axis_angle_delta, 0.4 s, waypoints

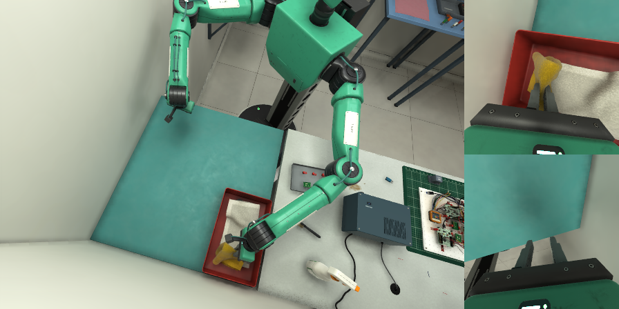R 649 -152 144, -16 -32 -93, 58 -79 17, 36. L 831 511 107, 42 7 -90, -69 -62 -37, 9. Base. Camera 878 398 1020, -29 -23 -93, -79 61 10

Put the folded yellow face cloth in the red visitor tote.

right position: 0.0 0.0 0.0
left position: -4.1 -3.2 -4.0; rotation: 0.85 -0.52 0.01 8.8; gripper: 0.6
base: 0.0 0.0 0.0
